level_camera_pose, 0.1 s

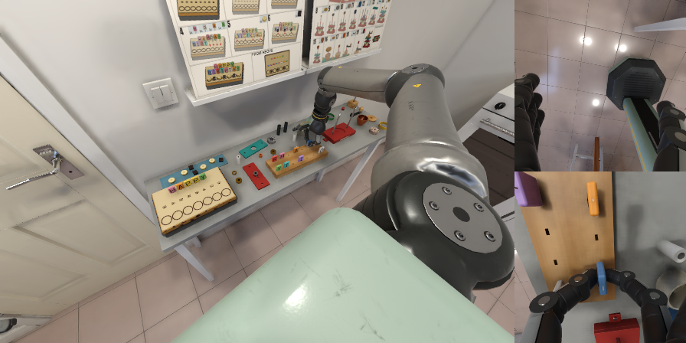R 250 600 668, -2 100 5, -47 -6 88, 3, tips 0 -10 145, 23 101 130, 0 11 146, -23 101 130. L -481 399 -48, 0 100 0, 80 0 61, 126, tips 0 76 145, 23 -74 147, 0 -74 147, -23 -74 147. Base. Head -37 51. Camera 660, 0 77 63, 100 0 0
R562650417498600505453494588003t500500500i500500500m500500500r500500500 L380600238500600500580500561126t500500500i500500500m500500500r500500500 B500500500 E500500

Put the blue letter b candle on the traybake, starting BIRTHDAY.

R562644417498600505453494588000t500525485i500494505m500463474r500494505
